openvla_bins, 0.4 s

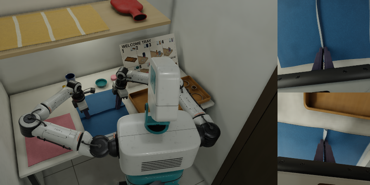R -133 91 1451, -16 76 63, 44 63 -64, 4. L -307 143 1388, 12 66 74, 44 63 -64, 5. Base. Camera 1085, 3 -73 -69

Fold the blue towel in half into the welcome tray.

133 86 85 128 129 130 0 132 87 86 128 130 129 12 128 128 128
